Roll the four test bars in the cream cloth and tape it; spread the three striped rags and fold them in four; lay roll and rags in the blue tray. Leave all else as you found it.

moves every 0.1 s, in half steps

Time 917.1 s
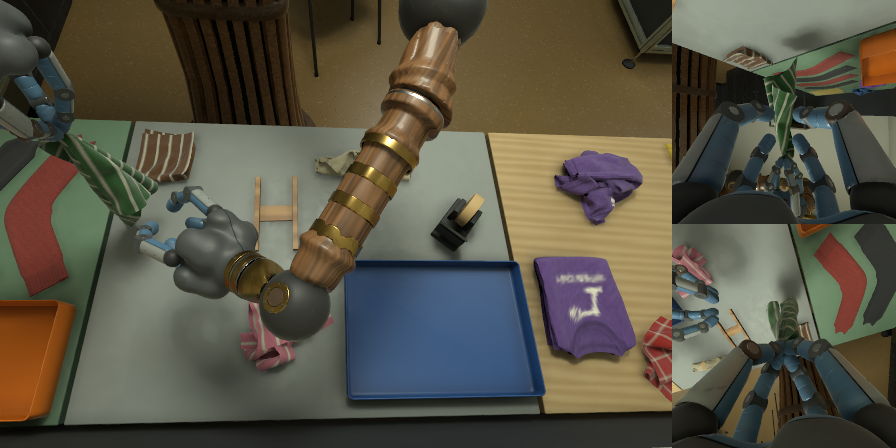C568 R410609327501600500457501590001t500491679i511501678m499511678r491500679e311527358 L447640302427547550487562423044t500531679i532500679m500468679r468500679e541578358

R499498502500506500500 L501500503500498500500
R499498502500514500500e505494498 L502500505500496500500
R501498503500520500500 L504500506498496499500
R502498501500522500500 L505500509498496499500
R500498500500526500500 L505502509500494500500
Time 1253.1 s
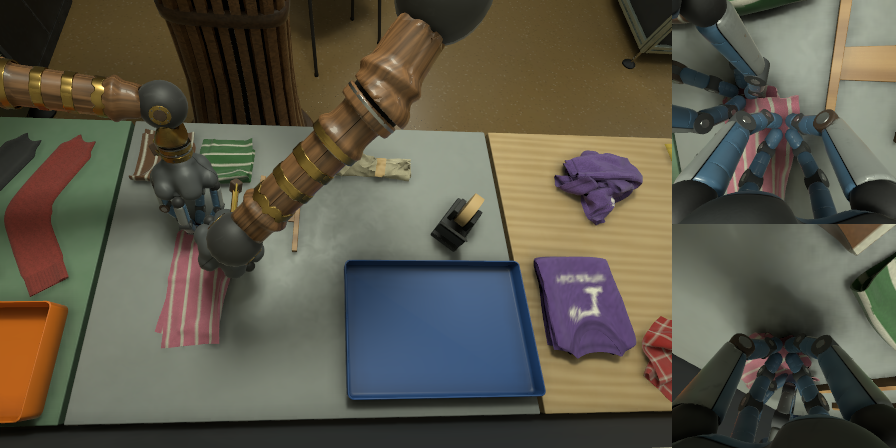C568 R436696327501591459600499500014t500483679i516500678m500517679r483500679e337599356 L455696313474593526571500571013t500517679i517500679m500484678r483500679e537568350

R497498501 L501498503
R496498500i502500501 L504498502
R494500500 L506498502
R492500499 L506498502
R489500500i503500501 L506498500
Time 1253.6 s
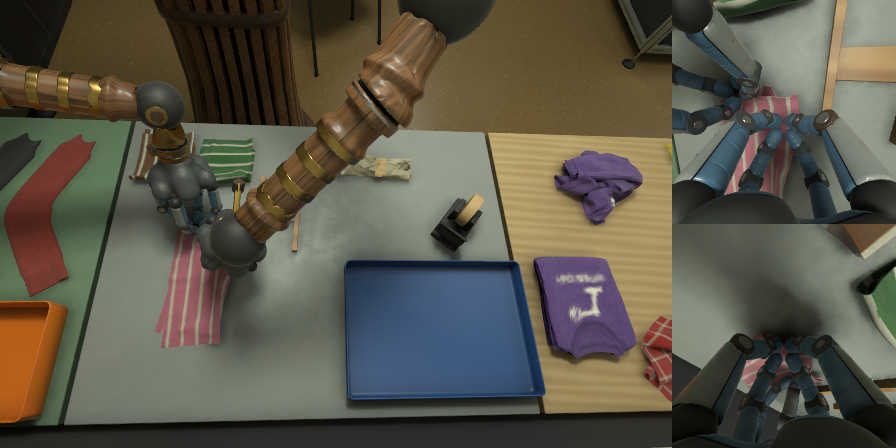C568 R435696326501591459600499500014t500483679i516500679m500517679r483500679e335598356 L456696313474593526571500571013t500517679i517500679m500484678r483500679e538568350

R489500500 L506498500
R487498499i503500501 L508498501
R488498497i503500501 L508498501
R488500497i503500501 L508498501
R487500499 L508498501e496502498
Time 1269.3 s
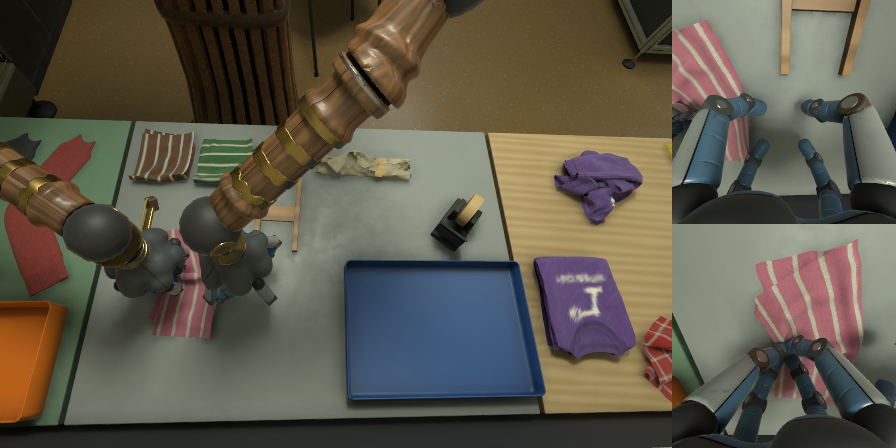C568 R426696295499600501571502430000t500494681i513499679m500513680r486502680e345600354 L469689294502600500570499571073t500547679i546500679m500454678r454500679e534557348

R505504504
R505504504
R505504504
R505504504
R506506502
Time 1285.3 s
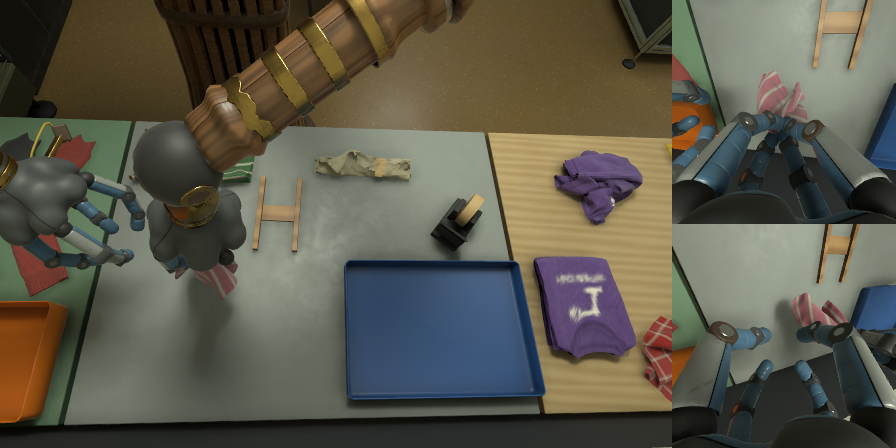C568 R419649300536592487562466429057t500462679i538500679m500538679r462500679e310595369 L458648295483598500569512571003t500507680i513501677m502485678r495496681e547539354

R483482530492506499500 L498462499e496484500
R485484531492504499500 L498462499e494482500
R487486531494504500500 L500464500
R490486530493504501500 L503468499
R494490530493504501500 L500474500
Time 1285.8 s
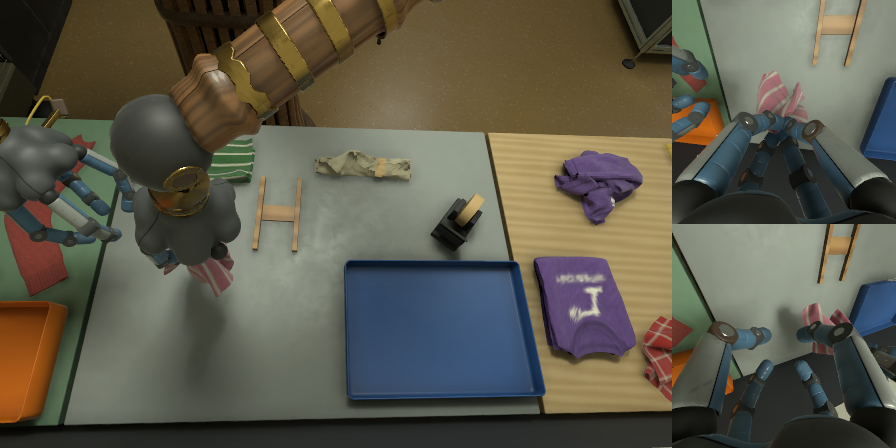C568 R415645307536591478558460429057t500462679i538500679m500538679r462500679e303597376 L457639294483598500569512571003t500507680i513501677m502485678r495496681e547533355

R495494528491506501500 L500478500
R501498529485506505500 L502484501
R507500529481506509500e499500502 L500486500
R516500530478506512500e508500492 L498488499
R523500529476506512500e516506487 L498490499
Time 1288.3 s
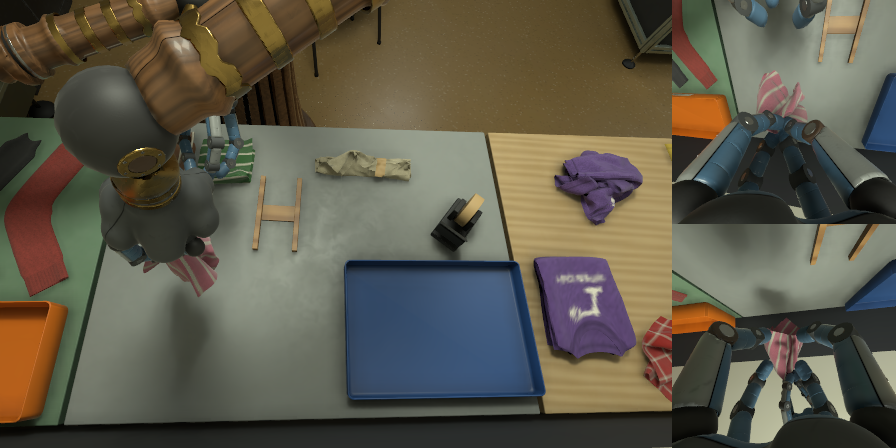C568 R449647334498557418563437455057t500462679i538500679m500538679r462500679e353611358 L453630293483598500569512571003t500507680i513501677m502485678r495496681e544529354

hold
hold
hold
hold
R497498501
hold
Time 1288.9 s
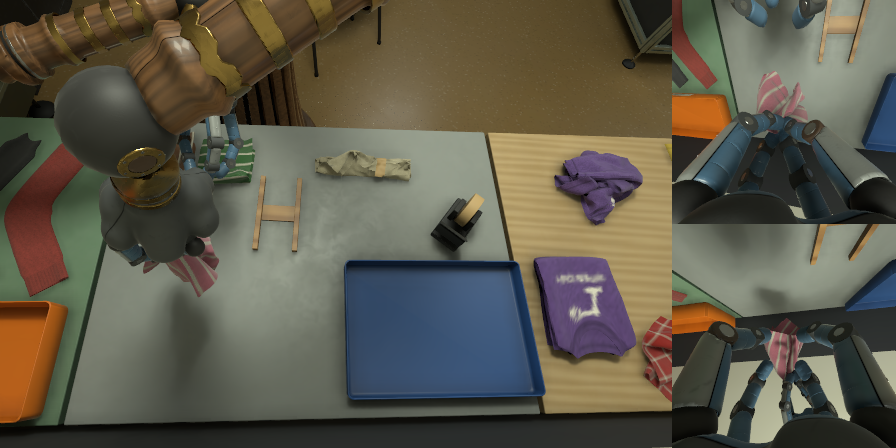C568 R449647333498557418563437455057t500462679i538500679m500538679r462500679e353611358 L453630293483598500569512571003t500507680i513501677m502485678r495496681e544529354

hold
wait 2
R500500494498500499500t500503500i497500500m500497500r503500500
R503500482496500500500t500505500i495500500m500495500r505500500
R507500473495500502500
R509498467492500503500t500506498i491500497m500491497r509500497e507484488
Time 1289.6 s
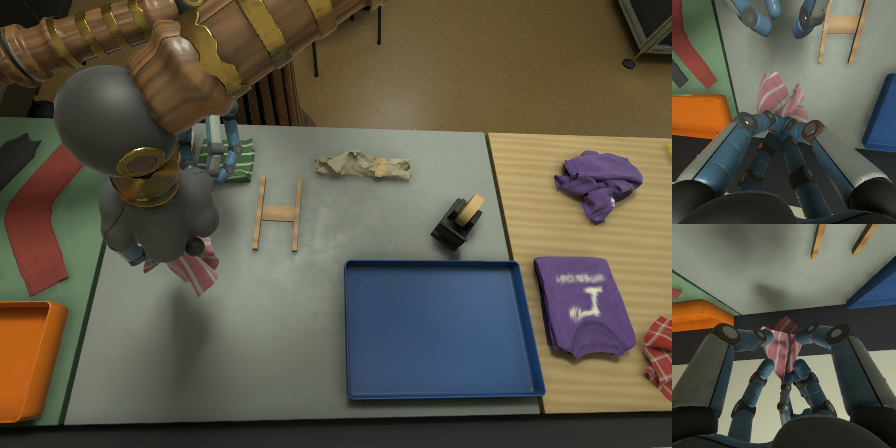C568 R450648330498555417563436456048t500466679i534500679m500534679r466500679e353610358 L453630293483598500569512571003t500507680i513501677m502485678r495496681e544529354

R512498462492500503500t500501500i498500500m500498500r501500500e510482487
R513500458490500502500e509484489
R511500457490500502500e508486490
R511500459492500503500e508486490
R511498463492498503500
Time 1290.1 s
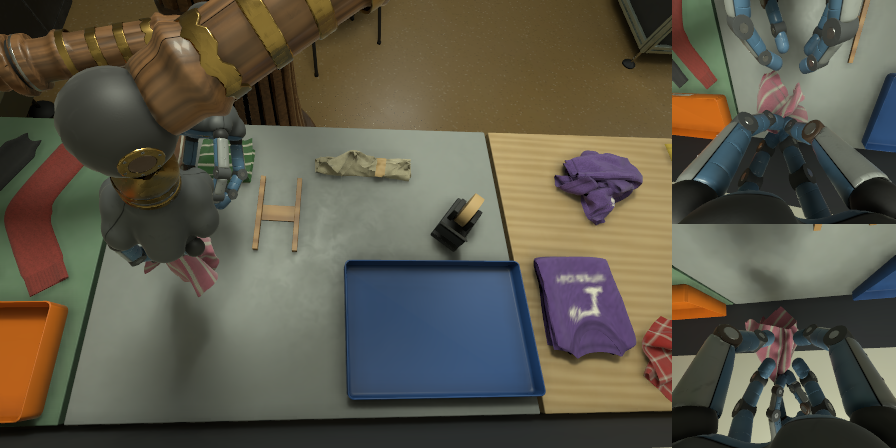C568 R454648317495548413565435461045t500467679i532500679m500532679r468500679e357606354 L453630293483598500569512571003t500507680i513501677m502485678r495496681e544529354

R509498467493498501500
R507500473493500501500
R504500480
R501498492
hold
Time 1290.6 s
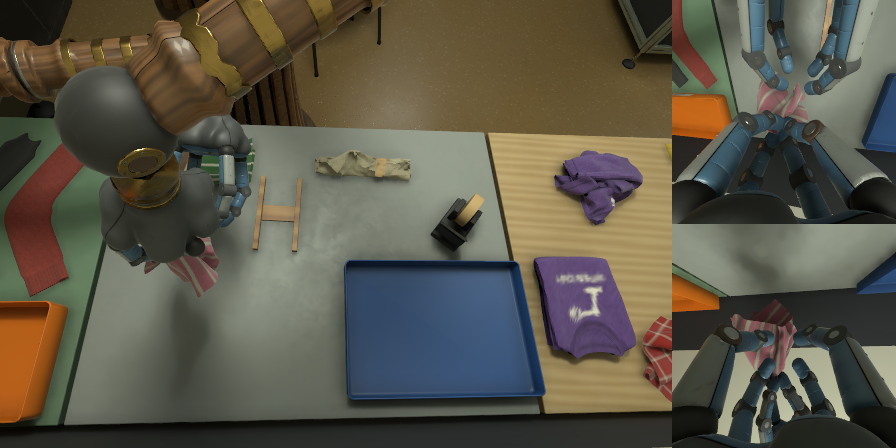C568 R456648310495544410566434464045t500467679i532500679m500532679r467500679e358605353 L453630293483598500569512571003t500507680i513501677m502485678r495496681e544529354

hold
hold
hold
R498504495
R499508487
R498512480
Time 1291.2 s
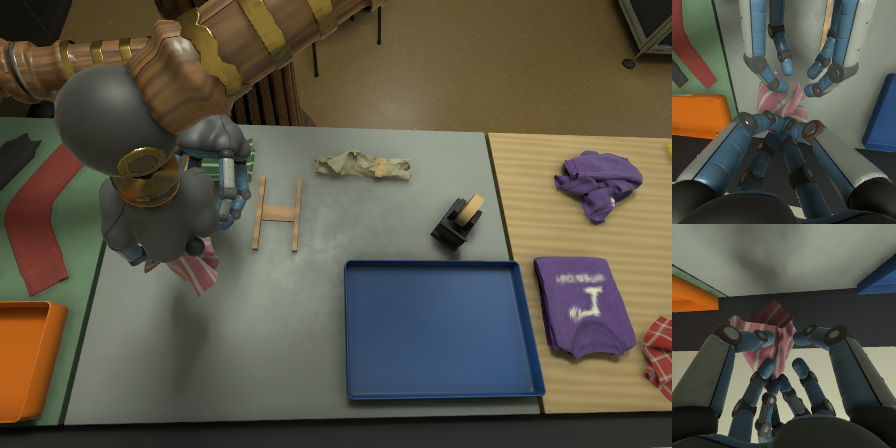C568 R456649309495544410566434464045t500467679i532500679m500532679r467500679e358605353 L453630293483598500569512571003t500507680i513501677m502485678r495496681e544529354

R497512477e495494496
R496514474
R497514475
R498510480
R497506486
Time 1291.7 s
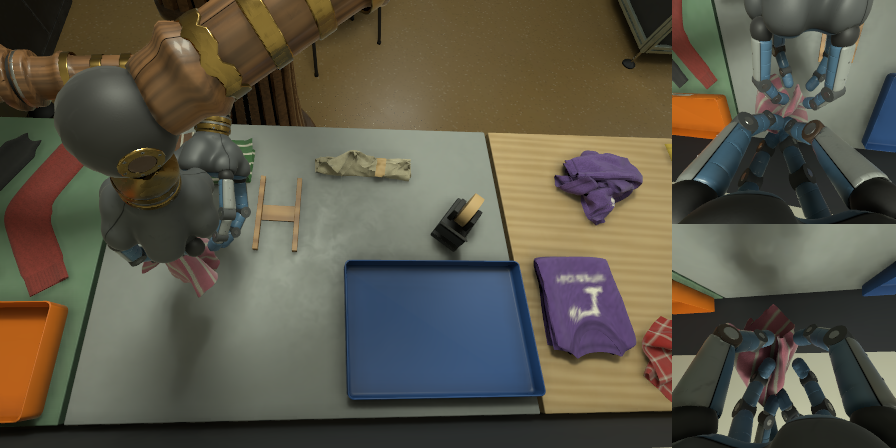C568 R455653302495544410566434464045t500467679i532500679m500532679r467500679e357605353 L453630293483598500569512571003t500507680i513501677m502485678r495496681e544529354

hold
R497500501
hold
hold
Rt500503500i497500500m500497500r503500500
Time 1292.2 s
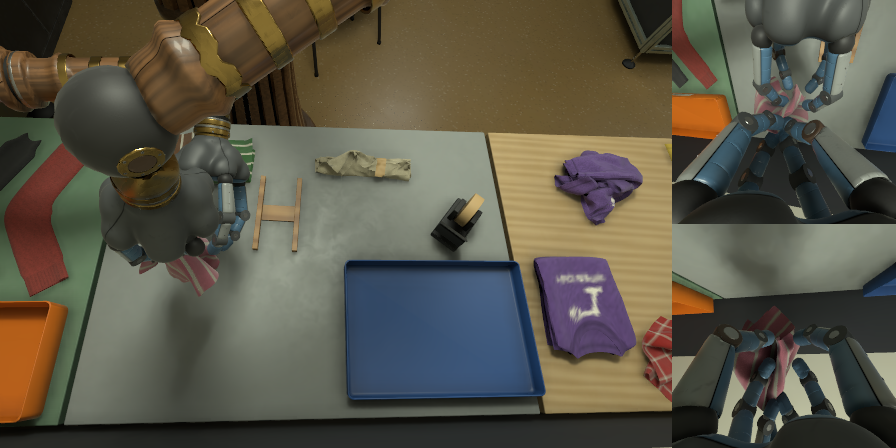C568 R455653301495544410566434464045t500467679i532500679m500532679r467500679e357605353 L453630293483598500569512571003t500507680i513501677m502485678r495496681e544529354

Rt500505500i495500500m500495500r505500500
Rt500505500i495500500r505500500
Rt500505500i494500500m500495500r506500500
Rt500505500i494500500m500495500r506500500
Rt500505500i494500500m500495500r506500500
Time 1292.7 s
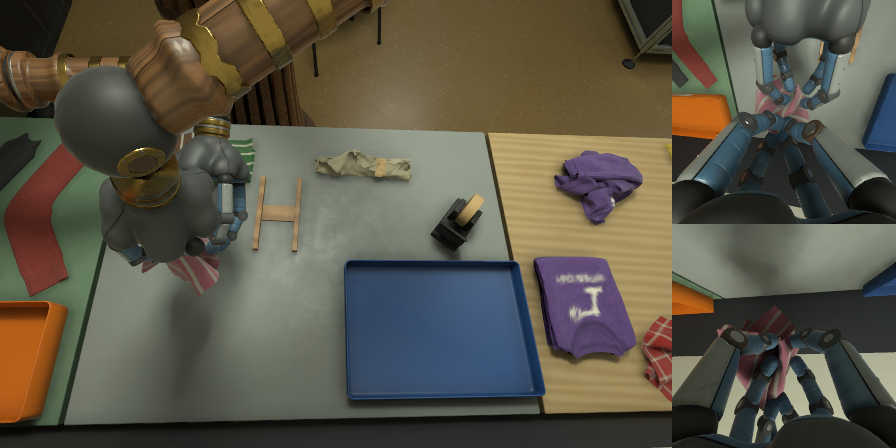C568 R455653301495544410566434464031t500475679i525500679m500526679r475500679e357605353 L453630293483598500569512571003t500507680i513501677m502485678r495496681e544529354

Rt500505500i494500500m500495500r506500500
Rt500505500i494500500m500495500r506500500
Rt500505500i494500500m500495500r506500500
Rt500506500i494500500m500494500r506500500
Rt500506499i493500499m500494499r507500499
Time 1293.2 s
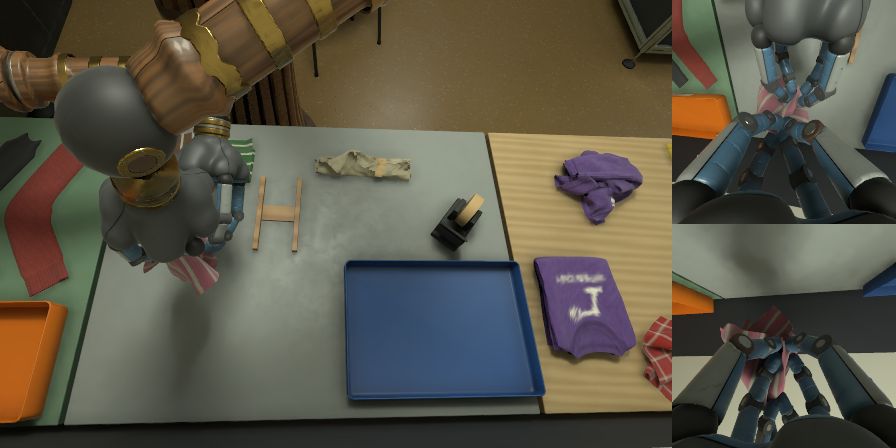C568 R455653301495544410566434464016t500483679i517500680m500518679r483500680e357605353 L453630293483598500569512571003t500507680i513501677m502485678r495496681e544529354

Rt500506499i493500499m500494499r507500499
Rt500505500i493500499m500494500r507500499
Rt500505500i493500499m500495500r506500500
Rt500507499i497499498m500493499r508500499
Rt500509498m500491498r510501500
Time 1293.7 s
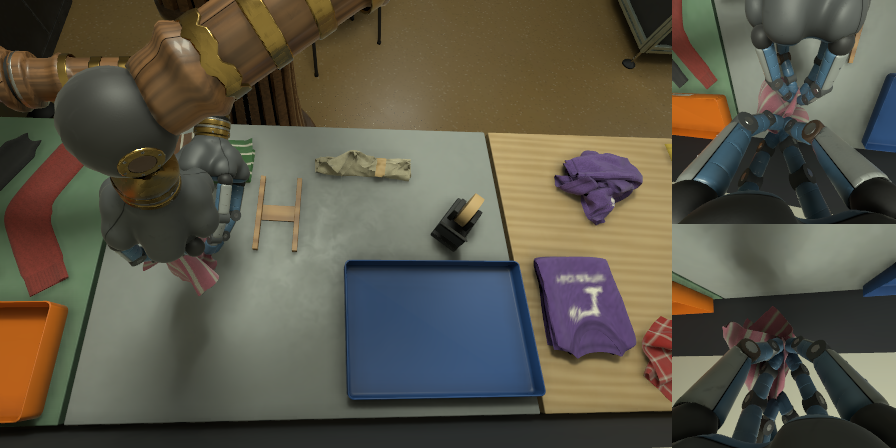C568 R455653301495544410566434464008t500486681i514501682m500515681r488499681e357605353 L453630293483598500569512571003t500507680i513501677m502485678r495496681e544529354

Rt500505498i494499497m500495498r510501499
Rt500513492i478499489m499481489r520501487
Rt500522486i465498479m499468478r534501477
Rt500529480i457498469m499459469r543501467
Rt500528481m500460471r543502469
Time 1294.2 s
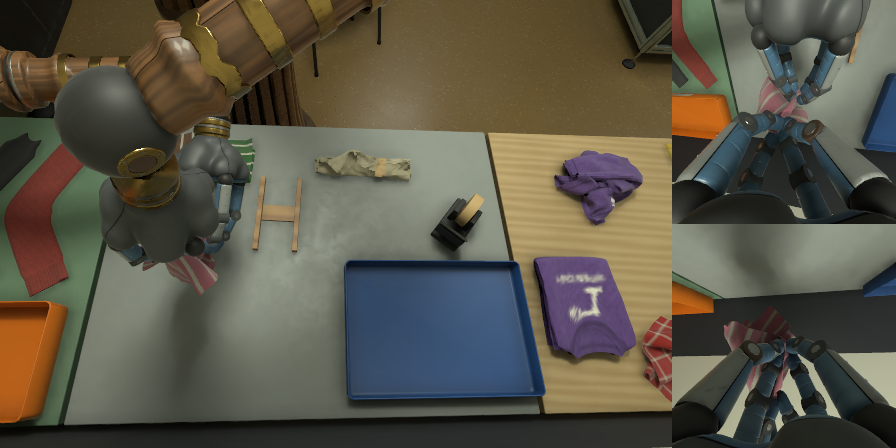C568 R455653301495544410566434464004t500489680i514502681m500513681r490498683e357605353 L453630293483598500569512571003t500507680i513501677m502485678r495496681e544529354

hold
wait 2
R500500500
hold
hold
R497498503
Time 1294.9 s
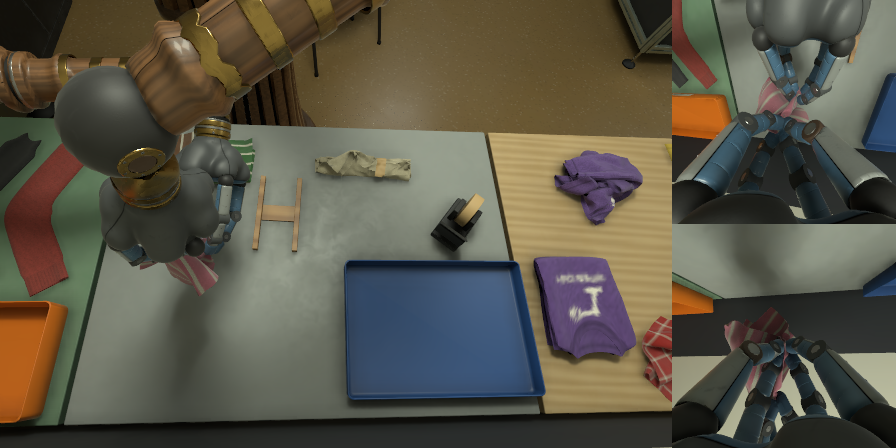C568 R455653300495544410566434464003t500489680i513502681m501512681r490498683e357605353 L453630293483598500569512571003t500507680i513501677m502485678r495496681e544529354

hold
hold
hold
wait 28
R491490505499496502500 L495488507499496502500
R484480508498492504500 L491480511498492504500
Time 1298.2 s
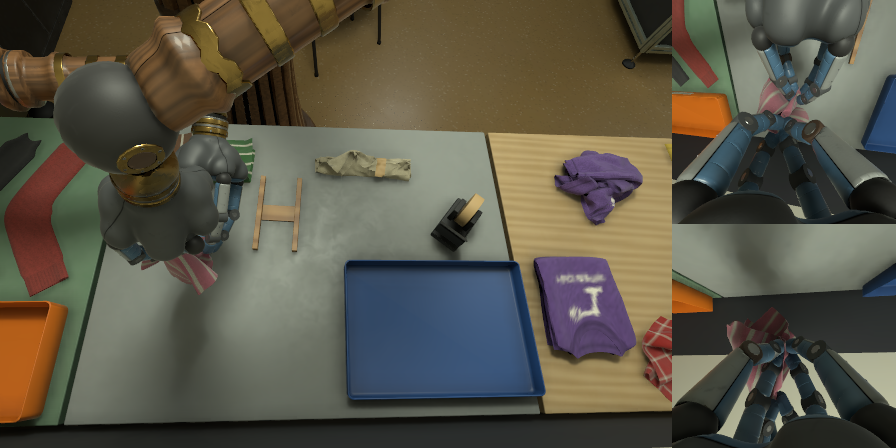C568 R455653301496544410567435465003t500489680i513502681m500512681r490498683e356604353 L452630293482598500568513572003t500507680i513501677m502485678r495496681e544528354

R476472512500490506500 L485472515500490506500
R472466514499488508500i458498470e458464491 L482466516499488508500
R469462517499484508500e452454491 L482460518499484508500
R464456518498484510500 L481458520500482511500
R462454519500482511500 L479454524500482511500e514480514
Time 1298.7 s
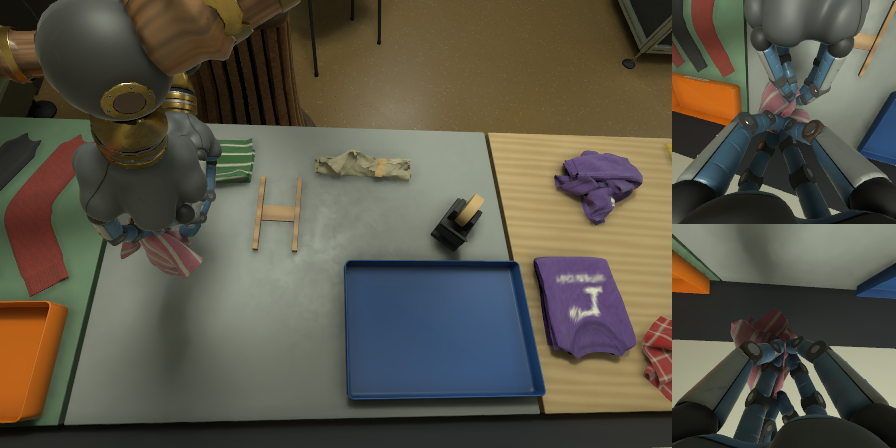C568 R447642305505543410577440476003t500489680i513502681m500512681r490498683e344594351 L448619298474596495556519581003t500507680i513501677m502485678r495496681e548523358

R460454518500482511500 L479452524500482511500e511474515
R460452518498482510500 L477452523499482513500e511476515
R462452519497482512500 L477452523499482513500e514482514
R464454518500482511500 L480454522500482511500e519498512
R465458516500484511500 L483458521500484511500e519518506
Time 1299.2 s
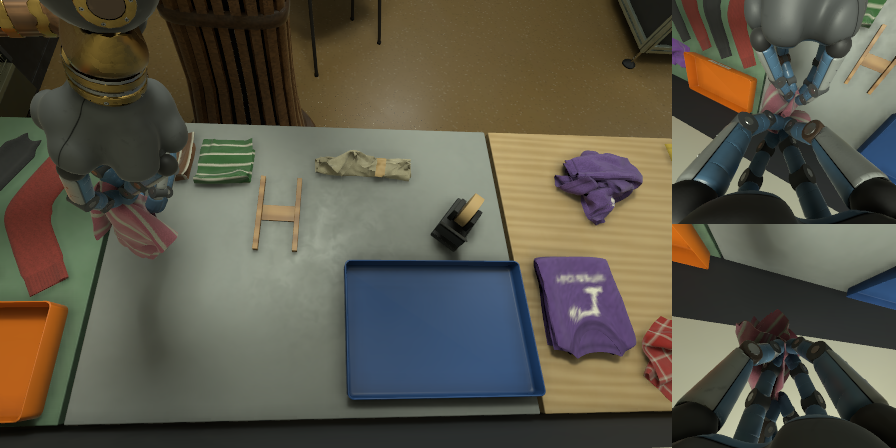C568 R437630310516543411585448490003t500489680i513502681m500512681r490498683e328579352 L442607303466593489539524589003t500507680i513501677m502485678r496496681e552516363

R468464515499486508500 L483464519499486508500e517512507
R473466513499486508500 L484468517499488508500e508500506
R478472512500488506500 L488472512500490506500e507504503
R484480508500492504500 L491480511500492504500e506510500
R491490505 L495490507500496504500
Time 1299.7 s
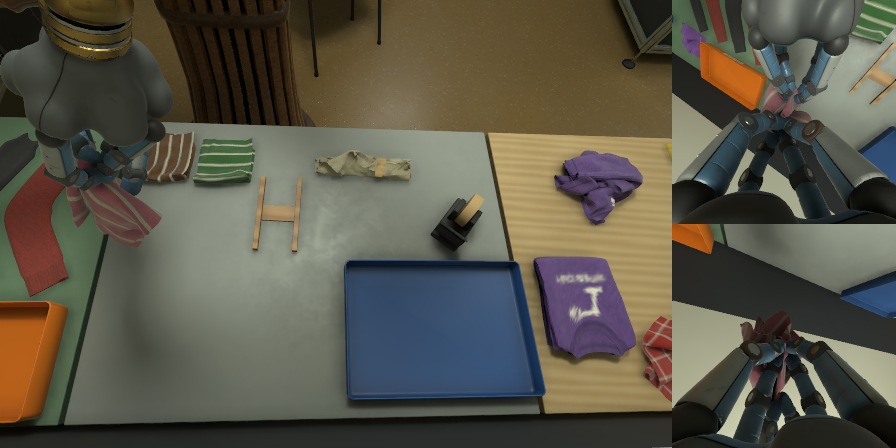C568 R431623312523544413589454500003t500489680i513502681m500512681r490498683e317566355 L438600306462591485528527592003t500507680i513501677m502485678r496496681e555516365

hold
L501498503
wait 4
R501498503
hold
hold
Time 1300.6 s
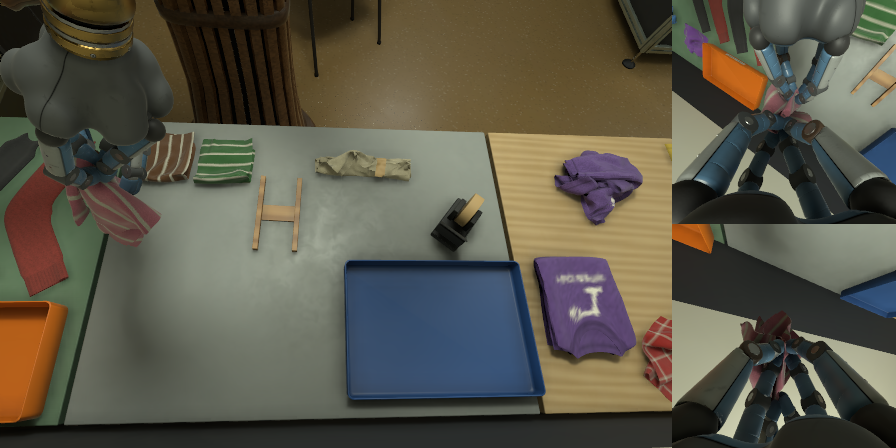C568 R431623312523544413589454500003t500489680i513502681m500512681r490498683e316566355 L438600306461591485528527592003t500507680i513501677m502485678r496496681e556517365

L499498502
hold
Lt500476483i472499480m498529479r536504475
Lt500493492i489499491m498512490r515504489
Lt500516498i512499499m498490498r484504498
Lt500523500i522498502m498480502r471504498
Lt500519501i524497504m498477504r467503497
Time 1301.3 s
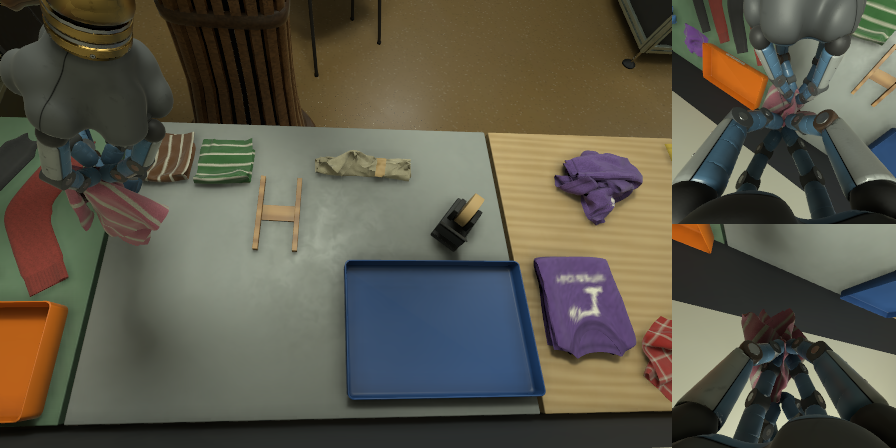C568 R431623312523544413589454500003t500489680i513502681m500512681r490498683e316566355 L438600306461591485528527592024t500521679i521501676m501478676r486499678e556517365

Lt500514500i515499503m499486503r478501500
Li505500501m500496501r491500501
Lr499500501
Lt500501500i499500500
hold
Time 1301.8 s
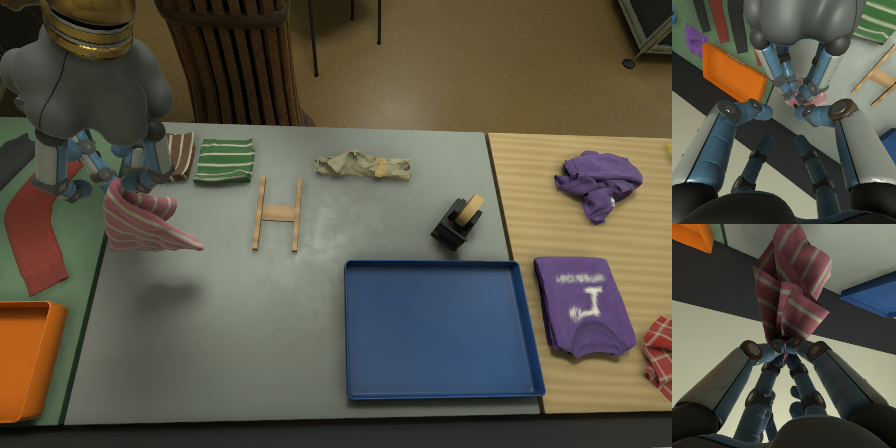C568 R431623312523544413589454500003t500489680i513502681m500512681r490498683e316566355 L438600306461591485528527592050t500535679i535500679m500465679r465500679e556517365

L503496503
L512488503
L519482501
L523480503
L521480502
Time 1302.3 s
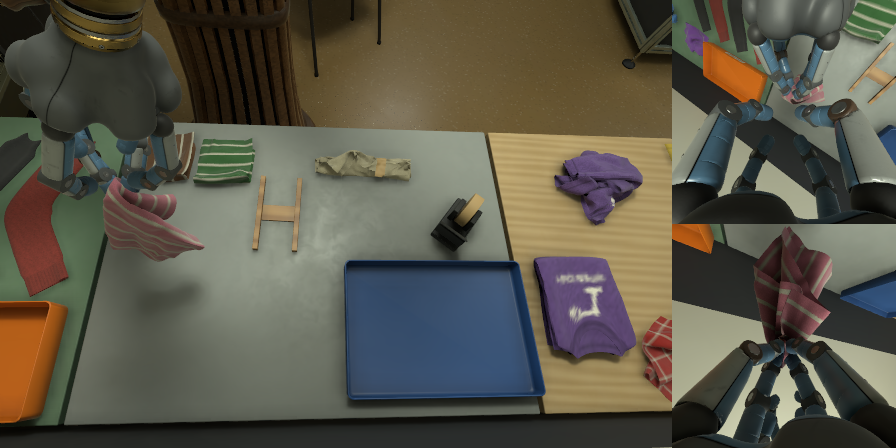C568 R431623312523544413589453500003t500489680i513502681m500512681r490498683e316566355 L441597306461591485528527592050t500535679i535500679m500465679r465500679e559516368

L521482502
L517486501
hold
L501496503
hold
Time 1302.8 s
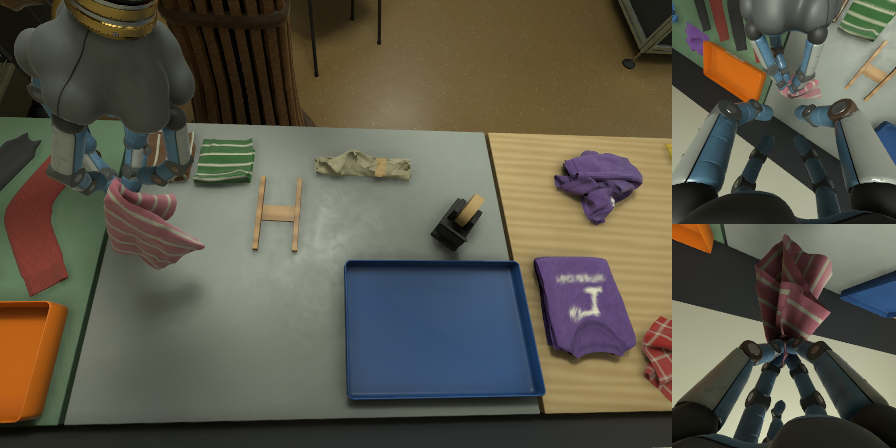C568 R431623312523544413589454500003t500489680i513502681m500512681r490498683e316566355 L445594306461591485528527592050t500535679i535500679m500465679r465500679e561516370

hold
hold
hold
hold
hold
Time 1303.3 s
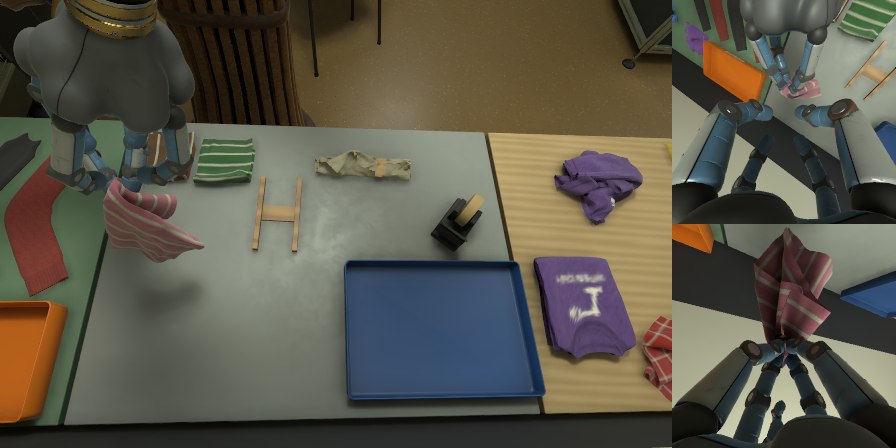C568 R431623312523544413589454500003t500489680i513502681m500512681r490498683e316566355 L445594306461591485528527592050t500535679i535500679m500465679r465500679e561516370

hold
hold
hold
hold
hold
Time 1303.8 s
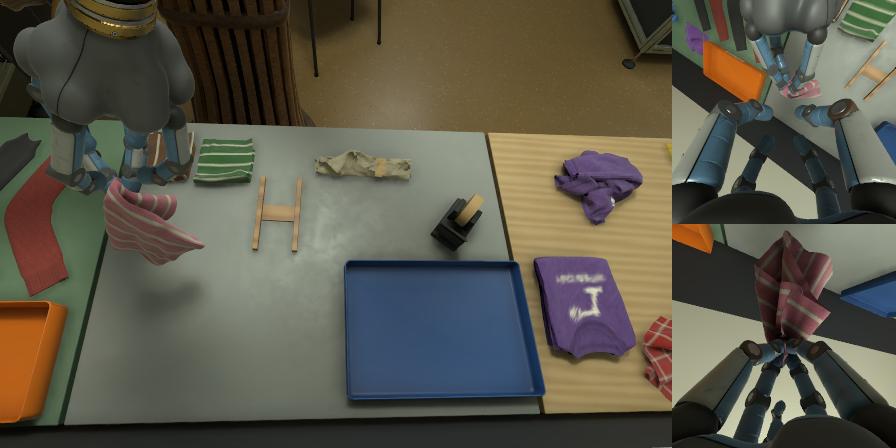C568 R431623312523544413589454500003t500489680i513502681m500512681r490498683e316566355 L445594306461591485528527592050t500535679i535500679m500465679r465500679e561516370

hold
hold
hold
hold
hold
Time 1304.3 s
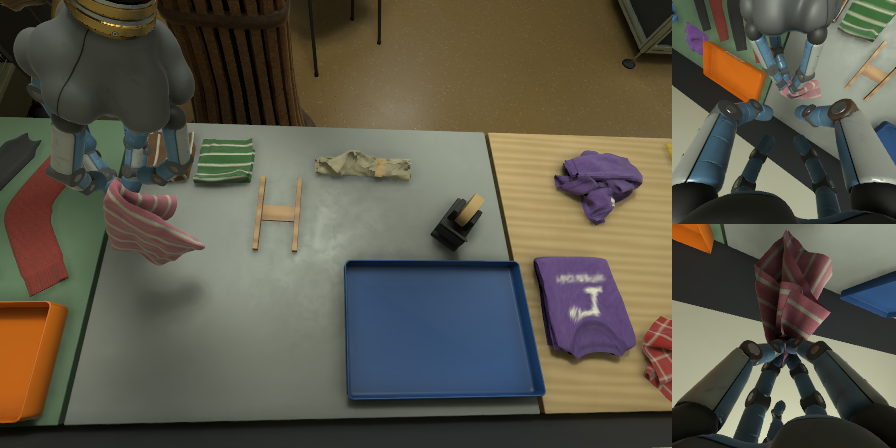C568 R431623312523544413589454500003t500489680i513502681m500512681r490498683e316566355 L445594306461591485528527592050t500535679i535500679m500465679r465500679e561516370

hold
hold
R497494503505502498500 L512502503497502501500t500503500i503500500m500497500r497500500e509506504
R496490505513504495500 L524506504494506504500e528516516
R494488508519506491500 L537508505492510510500e544534525
R491486507522506490500 L545512506489512511500
